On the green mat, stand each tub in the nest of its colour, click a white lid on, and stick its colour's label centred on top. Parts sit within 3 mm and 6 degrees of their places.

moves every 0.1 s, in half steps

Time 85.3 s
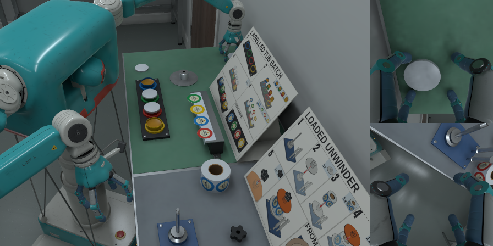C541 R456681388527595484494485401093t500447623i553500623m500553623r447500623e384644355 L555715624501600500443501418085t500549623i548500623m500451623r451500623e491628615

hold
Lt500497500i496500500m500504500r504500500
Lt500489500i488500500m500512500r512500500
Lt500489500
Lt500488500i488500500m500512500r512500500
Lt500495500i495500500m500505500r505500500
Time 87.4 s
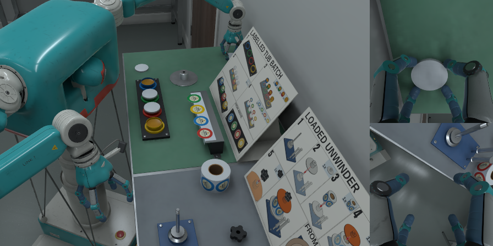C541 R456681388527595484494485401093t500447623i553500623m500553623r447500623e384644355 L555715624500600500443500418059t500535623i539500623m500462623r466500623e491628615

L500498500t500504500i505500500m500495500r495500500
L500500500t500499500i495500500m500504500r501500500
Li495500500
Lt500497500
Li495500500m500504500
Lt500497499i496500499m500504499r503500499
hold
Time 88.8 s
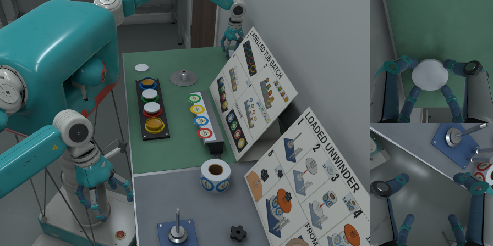C541 R456681388527595484494485401093t500447623i553500623m500553623r447500623e384644355 L555709623500600500443500418056t500534623i537500623m500464623r467500623e490626616

L477420468
L463430448r501500500
L451450428
L443470417
L441482416
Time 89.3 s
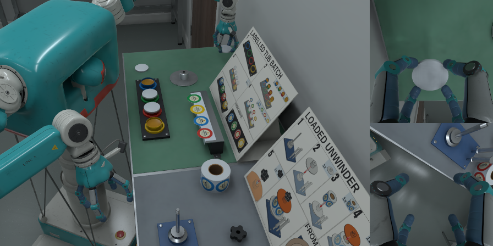C541 R456681388527595484494485401093t500447623i553500623m500553623r447500623e384644355 L543696605500600500443500418056t500534623i537500623m500464623r466500623e480615622

L441490414500500502500t500499500e483484507
L443494413e492484500
L442496411500500500500i499500500
L440496412
L441494414m500502500
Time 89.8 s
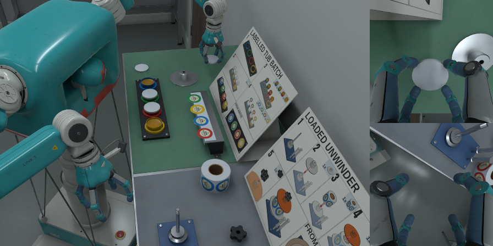C541 R456681388527595484494485401093t500447623i553500623m500553623r447500623e384644355 L528695580500600500443500418057t500534623i537500623m500464623r466500623e477612623

L441494414
L442496411
L442496411e532482465
L441496414
L441494414500500500500
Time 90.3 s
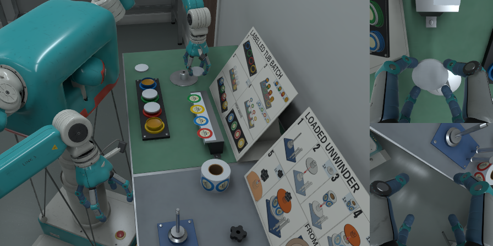C541 R456681388527595484494485401093t500447623i553500623m500553623r447500623e384644355 L512694556500600500443500418057t500534623i537500623m500464624r466500623e484609616

L441494414
L443494413
L443496413e546480420
L443496413e542478412
L441496414e538482403
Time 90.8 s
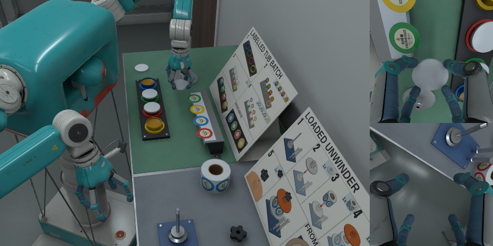C541 R456681388527595484494485401093t500447623i553500623m500553623r447500623e384644355 L496694532500600500443500418057t500534623i537500623m500464624r466500623e496604596

L440494412
L443494413500500500500
L443496413
L443498415e511494390
L446500421e502496396
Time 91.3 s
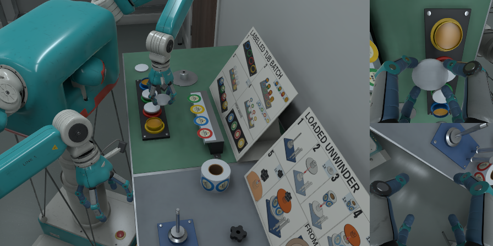C541 R456681388527595484494485401093t500447623i553500623m500553623r447500623e384644355 L481693507500600501443500418057t500534623i537500623m500464624r466500623e503601566

L458504439e499502419
L472506459
L486504480
hold
L498498500
hold
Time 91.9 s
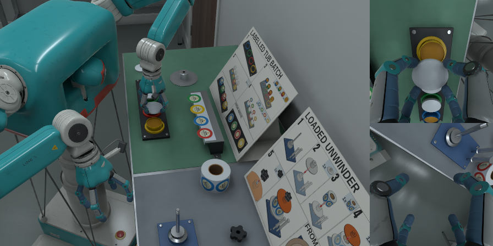C541 R456681388527595484494485401093t500447623i553500623m500553623r447500623e384644355 L476695500500600500443500418057t500534623i537500623m500464624r466500623e503602553

L500500498
L500516488
L498532480
L498542478
L498544480
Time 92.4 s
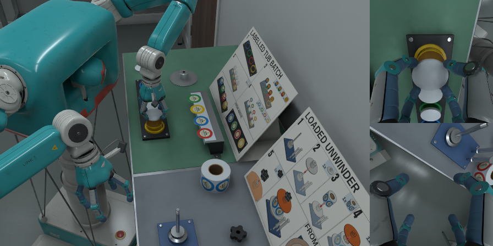C541 R456681388527595484494485401093t500447623i553500623m500553623r447500623e384644355 L476701496500600500443500418057t500534623i537500623m500464624r466500623e504606548

L500534488
L500522498
Lt500499500i499500500m500501500r501500500
Lt500501500i501500500m500499500r499500500
L498498500t500502500i502500500m500497500r498500500
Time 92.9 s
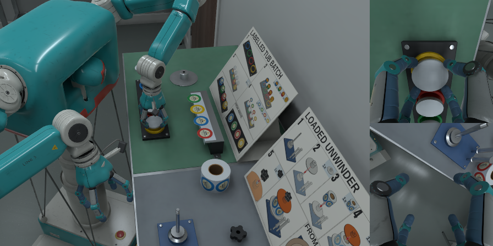C541 R456681388527595484494485401093t500447623i553500623m500553623r447500623e384644355 L476707494500600500443500418057t500534623i537500624m500464624r466500623e505611545

Lt500504500i504500500m500496500r496500500
Lt500504500m500496500r496500500
Li501500500m500498500r496500500
hold
Lm500501500
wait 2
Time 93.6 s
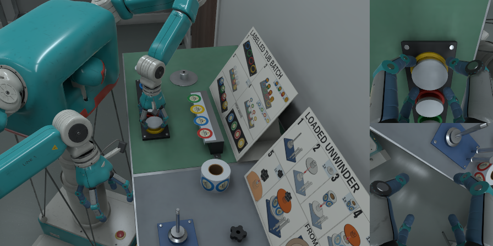C541 R456681388527595484494485401093t500447623i553500623m500553623r447500623e384644355 L476707494500600500443500418065t500539623i540500624m500460624r461500623e505611545

L498488500
L498482500t500495500i495500500m500505500r504500500
L500486500t500487500i488500500m500512500r512500500
Li488500500m500513500r512500500
Lt500497500i493500500m500506500r506500500
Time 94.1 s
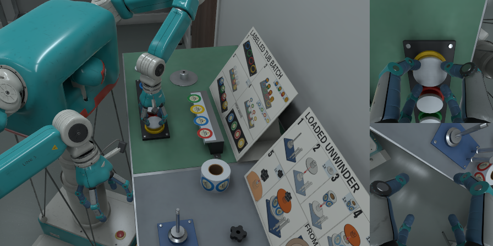C541 R456681388527595484494485401093t500447623i553500623m500553623r447500623e384644355 L476705494500600500443500418044t500528624i530500624m500471624r470500623e504609545

Lt500489496i483500494m500517494r516500495
Lt500497500i496500500m500504500r504500500
Lt500489496i486500495m500514495r513500495
Lt500482491i476500487m500525487r524500487
Lt500503501i503500501m500496501r497500501
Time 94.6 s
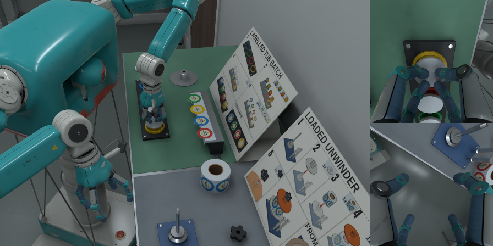C541 R456681388527595484494485401093t500447623i553500623m500553623r447500623e384644355 L476705494500600500443500418008t500512617i509500616m500492616r490500616e504609545

L498504500r490500505
L498510500m500483507
L498514502t500505502
L498516502e500508492
L498520502t500502501i504500501r496500501e500508488
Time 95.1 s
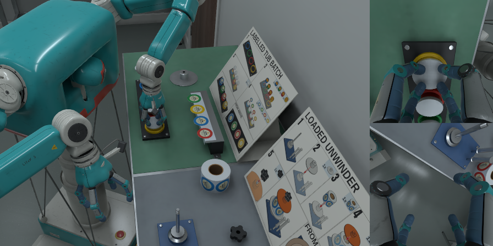C541 R456681388527595484494485401093t500447623i553500623m500553623r447500623e384644355 L476706494500600500443500418032t500523622i522500622m500478622r478500622e504610545

L498524502i504500502m500496502e502516487
L498528502t500503502i505500502m500496502r495500502
L498530502i505500503m500495503
L498532502t500500501i499500501m500501501r501500501
Lt500496499i493500498m500508498r508500498
Lt500492497i487500495m500513495r513500495
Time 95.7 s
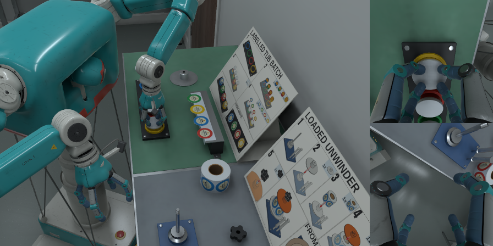C541 R456681388527595484494485401093t500447623i553500623m500553623r447500623e384644355 L476707494500600499443500418031t500522621i521500621m500478621r479500621e504610544

hold
L501526506i492500497m500510497
L505504513t500506504i507500503m500494503r494500503
L504480511502498498500t500526507i528500507m500473507r472500507
L502452508492500491500t500536506i540500506m500460506r459500506
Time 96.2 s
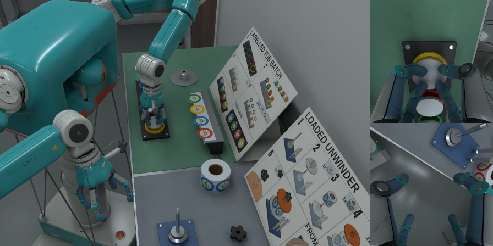C541 R457681388527595484494485401093t500447623i553500623m500553623r447500623e384644355 L476705494501600498443499418041t500529623i524500622m500475622r476500622e504610545

L498432502481500485500t500530502i535500503m500465503r464500503
L496432503474500483500
L498440502472500483500i510500499e483452540
L498450502479500486500
L498460502486500489500
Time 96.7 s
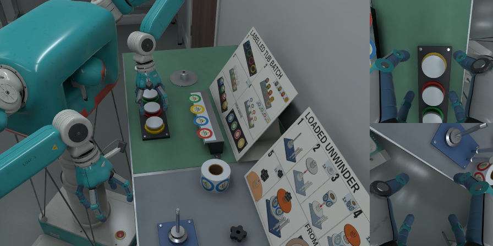C541 R456681388527595484494485401093t500447623i553500623m500553623r447500623e384644355 L476689494515596477442490419092t500553623i553500623m500447623r447500623e500597555

L498476500
L500490500498500498500
hold
hold
B500500501
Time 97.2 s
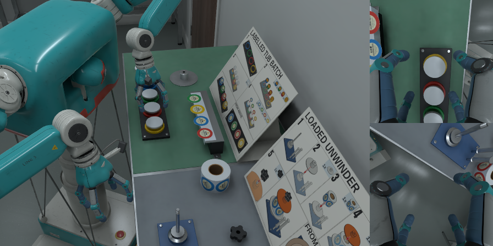C541 R456681388527595484494485401093t500447623i553500623m500553623r447500623e384644355 L476687494517595475442489419093t500553623i553500623m500447623r447500623e500595557

B500500510
B500500526
L498498502 B500500543
R500498502 B500502555
R502498502 B500503562
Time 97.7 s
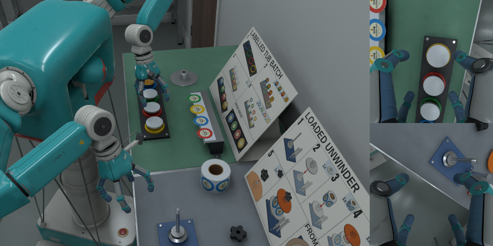C541 R471681396529595488507485401093t500447623i553500623m500553623r447500623e400644354 L476687504520595477453489412093t500553623i553500623m500447623r447500623e493595567

R502498502 B500504563
L498498502 B500506556
B500509543
R498498498 L500498500 B500510527
B497512512
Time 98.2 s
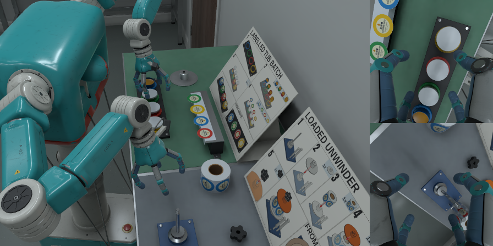C541 R488681407530595492523485404093t500447623i553500623m500553623r447500623e428644355 L475687515523595481468489406093t500553623i553500623m500447623r447500623e480595582

R495498497 L497498496 B488512514
R492496500 L494496499 B475512532
R493494503 B463509562
B456508580
R502498502 L498498502 B454509584
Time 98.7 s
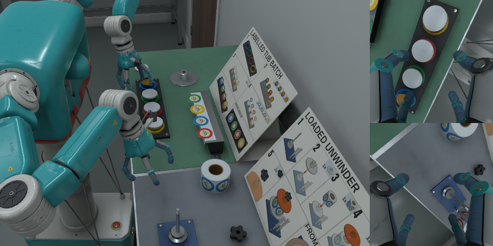C541 R480680416531595495532485407093t500447623i553500623m500553623r447500623e425644357 L457687522525595483477489403093t500553623i553500623m500447623r447500623e460595588

B458510581
L500498500 B468512571
B480513555
hold
R502500500 L504500499
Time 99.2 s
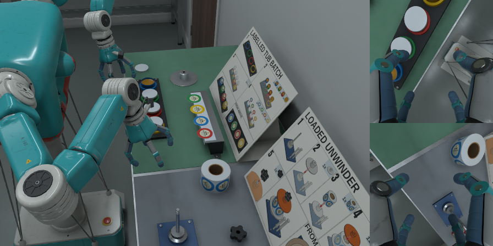C541 R481681430531595500545485412093t500447623i553500623m500553623r447500623e435645364 L443687531527595487491489401093t500553623i553500623m500447623r447500623e432595597

hold
R495496495 L497496494
R493494497
hold
hold
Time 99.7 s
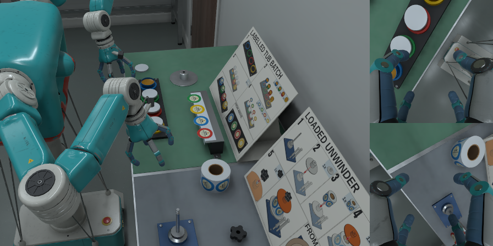C541 R481681430531595500546485412093t500447623i553500623m500553623r447500623e436644365 L443687531527595487492489401093t500553623i553500623m500447623r447500623e431595597

hold
hold
hold
L503500518500500502500t500493500i496500500m500504500r504500500 B500500500
L508504541503502504500
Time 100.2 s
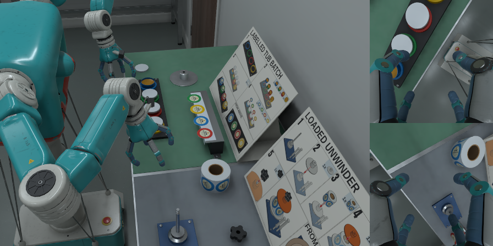C541 R481681430531595500546485412093t500447623i553500623m500553623r447500623e436644365 L443687534526596488492489401088t500550623i552500623m500448623r448500623e430596599

L513508567503504506500i496500500m500504500r504500500
L516510584504506509500t500499500i495500500m500504500r504500500
L519510596507506513500m500505500r505500500e449508571
L521512598509508513500t500505500i499500500m500500499r500500499e449508563
L521512598509508513500t500492499i484500498m500516498r516500498e452514556
